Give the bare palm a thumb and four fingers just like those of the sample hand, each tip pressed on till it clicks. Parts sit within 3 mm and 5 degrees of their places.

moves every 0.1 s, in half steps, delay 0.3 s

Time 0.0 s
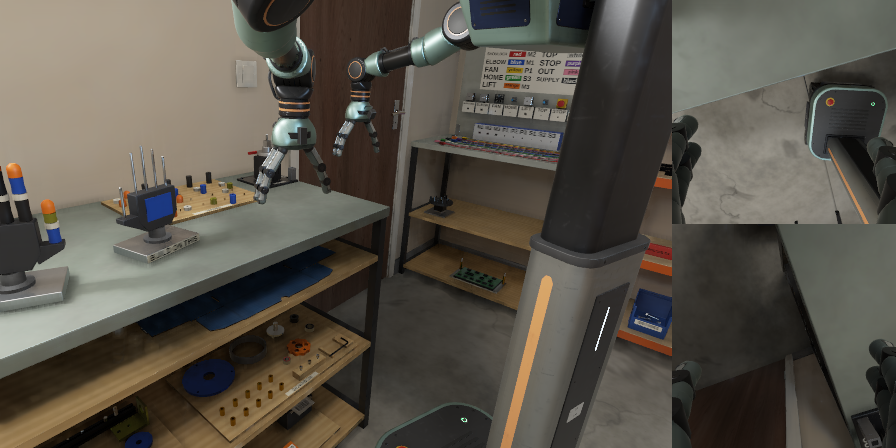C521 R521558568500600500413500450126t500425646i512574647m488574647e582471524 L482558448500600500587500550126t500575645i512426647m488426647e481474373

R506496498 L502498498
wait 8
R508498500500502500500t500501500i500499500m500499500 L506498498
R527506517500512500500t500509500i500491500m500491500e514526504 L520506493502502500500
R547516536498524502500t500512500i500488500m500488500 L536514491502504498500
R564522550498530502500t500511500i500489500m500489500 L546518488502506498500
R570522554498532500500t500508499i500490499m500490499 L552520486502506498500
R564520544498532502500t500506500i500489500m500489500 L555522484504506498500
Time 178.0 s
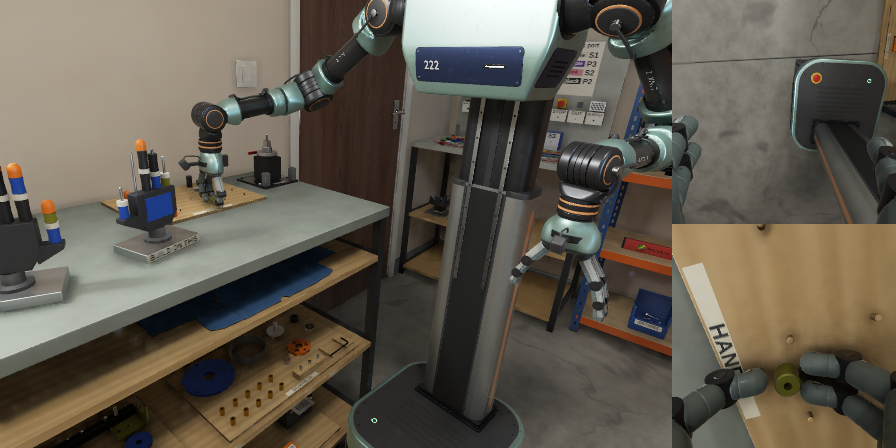C521 R420590517497600504438495578021t500480629i512519631m488519631e486514558 L604590407500600500432501573126t500575645i512426647m488426647e670520450

R503498501i500495500m500495500
Rt500503500i500495500m500495500
R503494501t500503500i500495500m500495500
R501476497t500503500i500495500m500495500
R498454492t500498500i500498500m500500499
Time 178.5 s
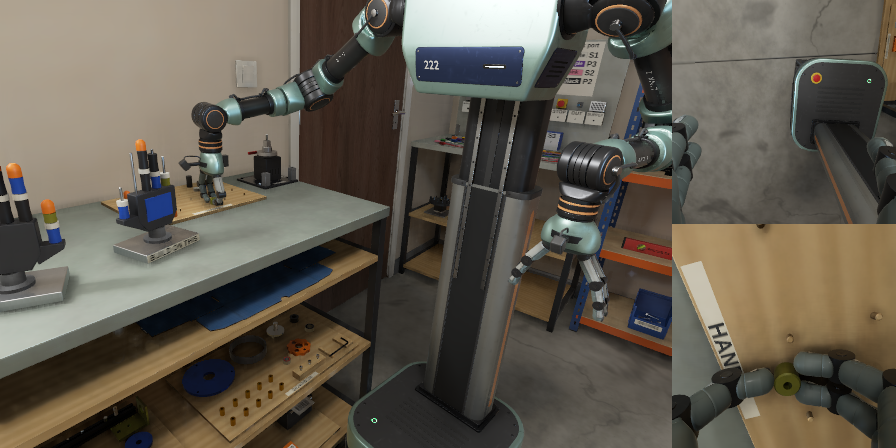C521 R420590517497600504438495578011t500485629i512514631m488514631e486514558 L604590407500600500432501573126t500575645i512426647m488426647e670520450

R488438477501498502500t500502498i500498498m500498498
R476432458500494500500t500505496i500497497m500496497
R462428441500488500500t500508495i500495497m500494497
R457428430501484502500
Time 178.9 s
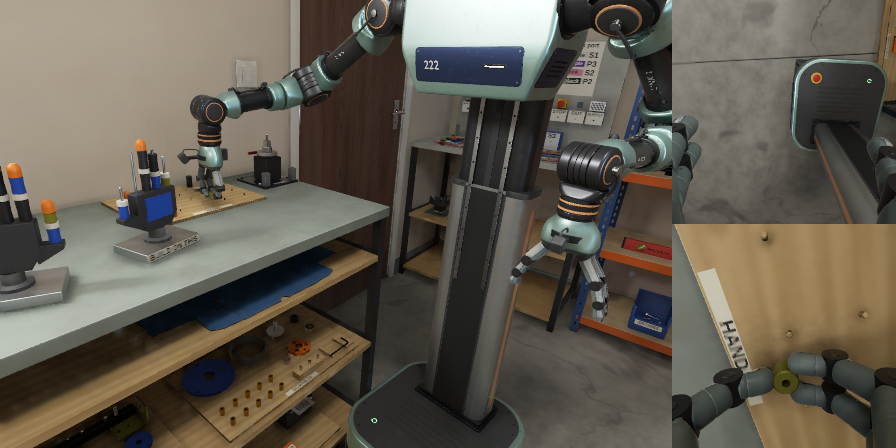C521 R419582515496600504437494578009t500485630i512511631m488512630e484510560 L604590408500600500432501573126t500575645i512426647m488426647e670520450

R452426421501482502500t500507497
R452430421503482501500i500494497m500494497
R454428420503482501500
R457430421501482502500m500493497
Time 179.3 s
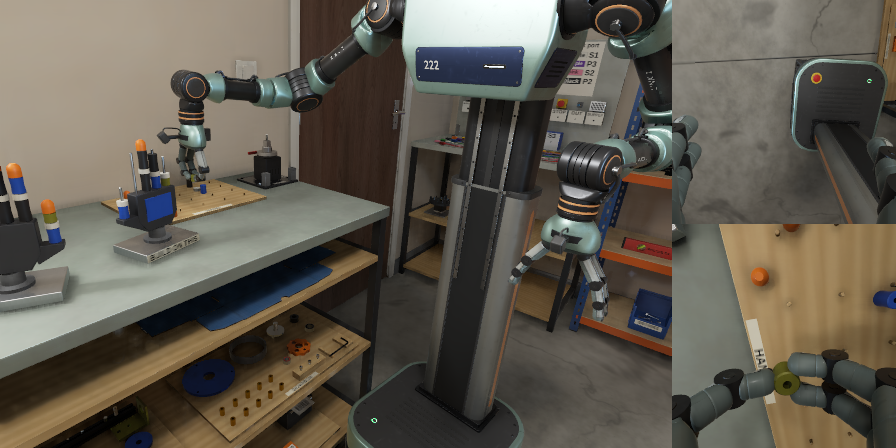C521 R410567502495600504430494571007t500486629i512511630m488511630e478516545 L604590407500600500432501573126t500575645i512426647m488426647e670520450

R458430420501482502500
R462430418501482502500
R468430417502480504500
R473428413502480504500
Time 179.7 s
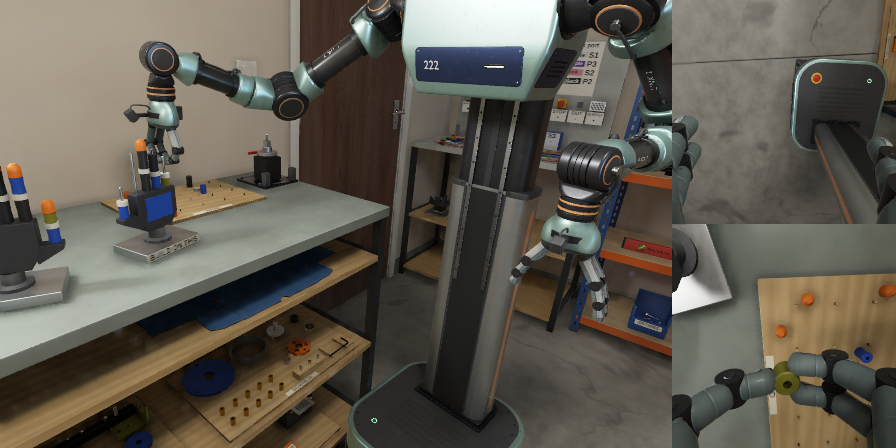C521 R400552485495600504421494561007t500486629i512511630m488511631e469516520 L604590407500600500432501573126t500575645i512426647m488426647e670520450

R481434411501480502500
R490438404501478502500
R506448398502478504500
R520462395502478504500
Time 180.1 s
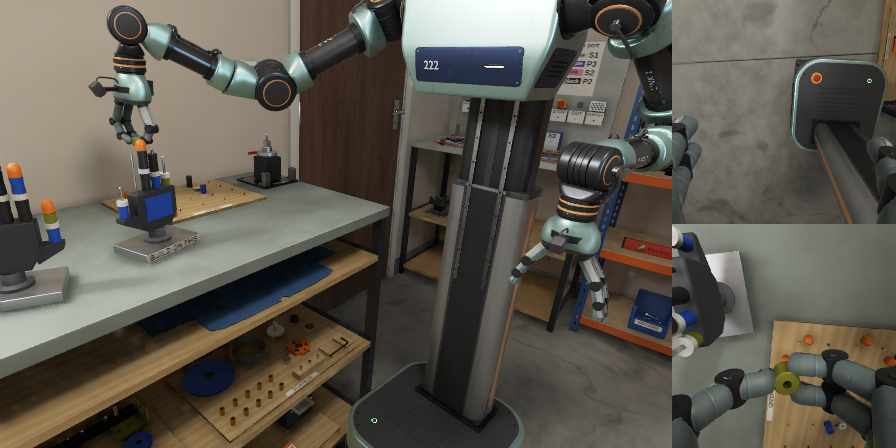C521 R393539466493600504413493549007t500486629i512511630m488511631e464507499 L604590407500600500432501573126t500575645i512426647m488426647e670520450

R531482403499482503500
R534494414499486503500
R533502433501490502500
R528504449
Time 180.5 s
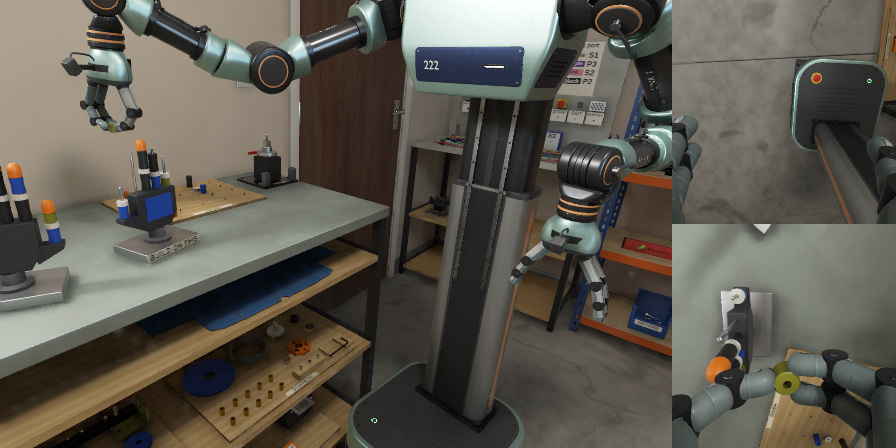C521 R396531445492600503407491535007t500486629i512511630m488511631e465499482 L604590407500600500432500573126t500575645i512426647m488426647e670520450

R517504473
hold
hold
hold
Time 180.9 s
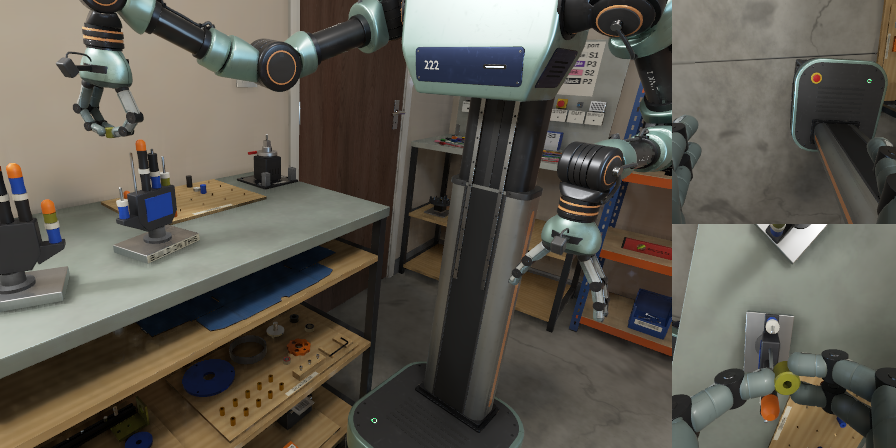C521 R401532433491599504405490530007t500486629i512511630m488511631e469498475 L604590407500600500432500573126t500575645i512426647m488426647e670520450

hold
hold
R502498504
hold
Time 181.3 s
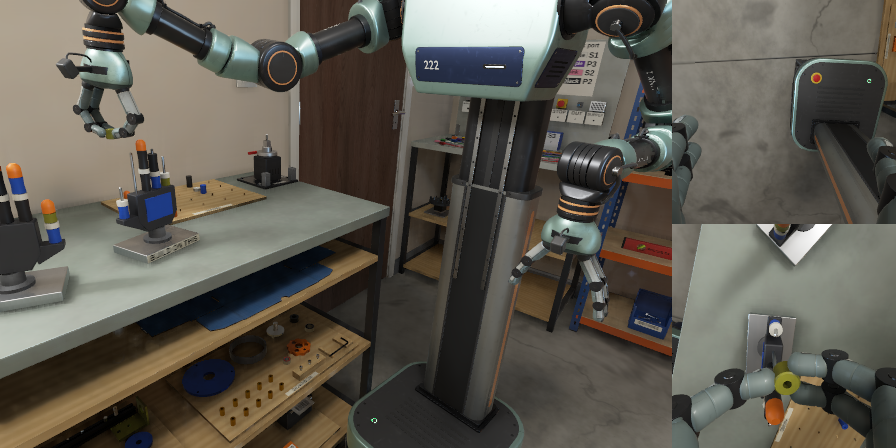C521 R401532434491600503405490531007t500486629i512511630m488511631e469498475 L604590407500600500432500573126t500575645i512426647m488426647e670520450

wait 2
R503524501
R503550501
R504562500500498500500
R503558501
R503562501
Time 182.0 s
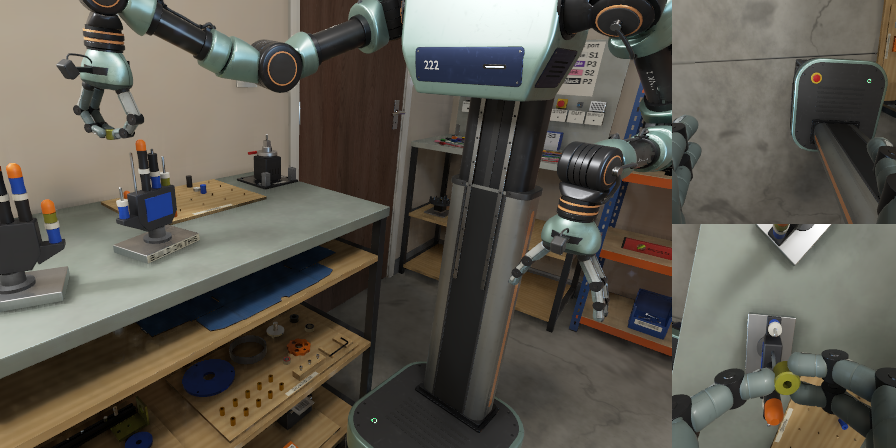C521 R401534434491599503405490531007t500486629i512511630m488511631e469499475 L604590407500600500432500573126t500575645i512426647m488426647e670520450

R503558501
R503542501
R503524501
R503514501
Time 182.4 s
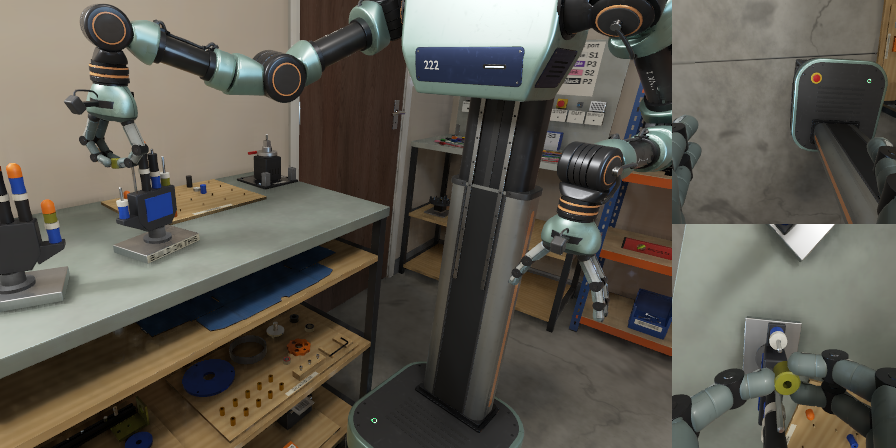C521 R402547434491600504405490530007t500486629i512511630m488511631e471504476 L604590407500600500432500573126t500575645i512426647m488426647e670520450

R503510501
R503508501
R501506502
R501504502
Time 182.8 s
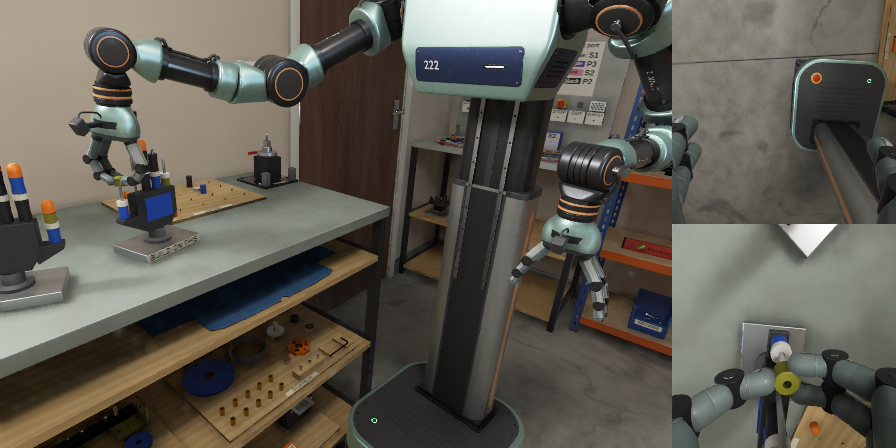C521 R402554434491600503405490530007t500486629i512511630m488511631e472506477 L604590407500600500432500573126t500575645i512426647m488426647e670520450

hold
hold
R504504503
R504510503
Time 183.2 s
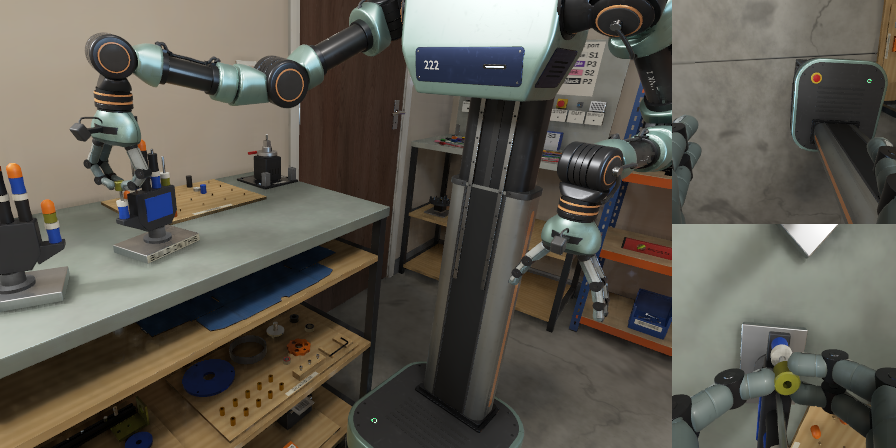C521 R402556434491599503405490530007t500486629i512511630m488511631e472506477 L604590407500600500432500573126t500575645i512426647m488426647e670520450

R503514501
R503514501
R501514502
R501512502
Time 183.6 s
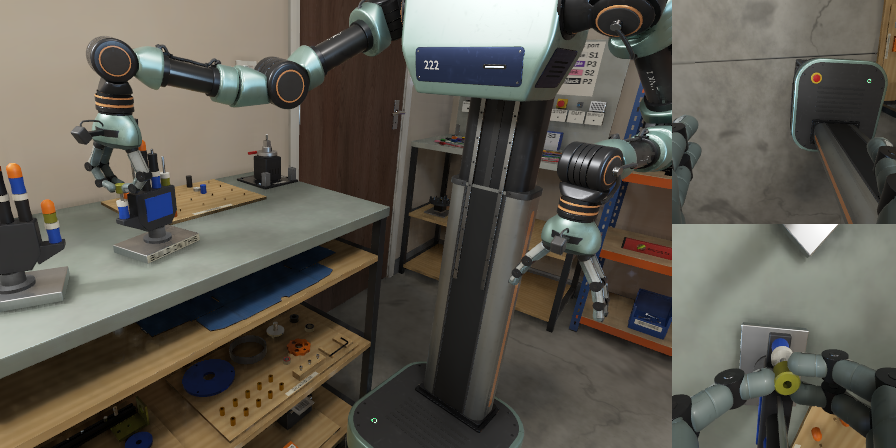C521 R402558434491599503405490530007t500486629i512511630m488511631e472507477 L604590407500600500432500573126t500575645i512426647m488426647e670520450

hold
R503500501
hold
Rt500506498m500493496
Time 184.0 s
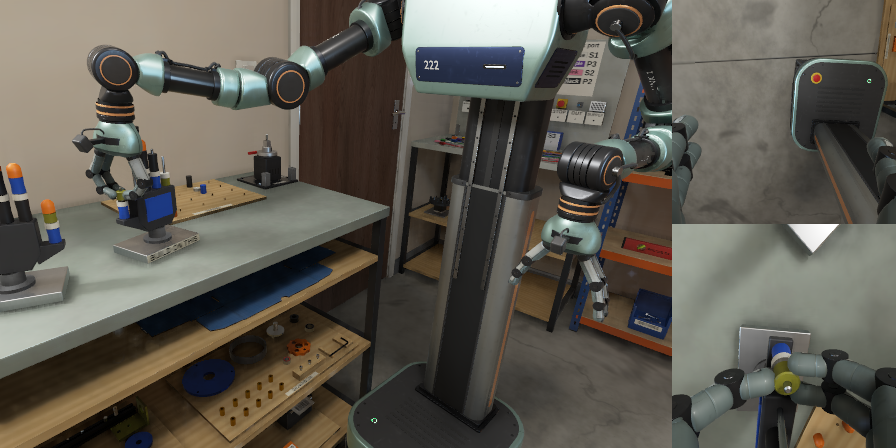C521 R402561434491600503405490530007t500486629i512511630m488511631e473507477 L604590407500600500432500573126t500575645i512426647m488426647e670520450

Rt500504498i500495498m500494497
Rt500502499i500498499m500498499
Rt500499500i500501500m500501500
Rt500498500i500503500m500502500
Rt500496500i500504500m500504500
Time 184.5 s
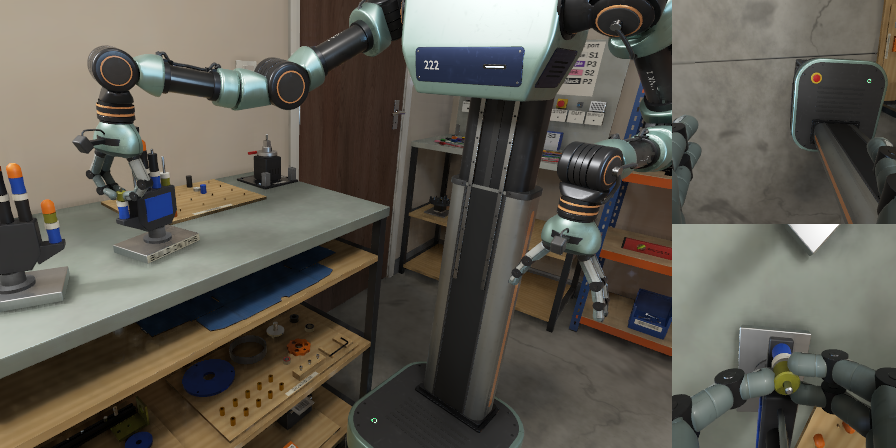C521 R402561434491599503405490530007t500486629i512511631m488511631e473507477 L604590407500600500432500573126t500575645i512426647m488426647e670520450

Rt500495500i500505500m500505500
Ri500506500m500506500
hold
hold
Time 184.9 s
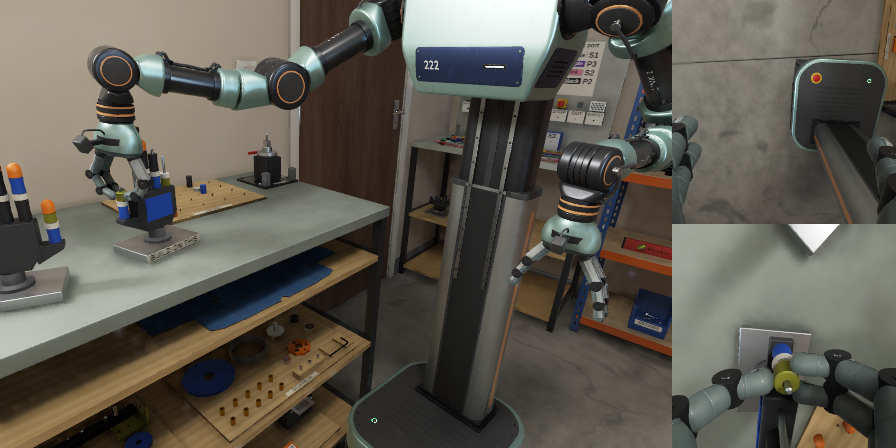C521 R402561434491600503405490530013t500483629i512514631m488514631e473507477 L604590407500600500432500573126t500575645i512426647m488426647e670520450

hold
R501492502
R496466502
R489436501
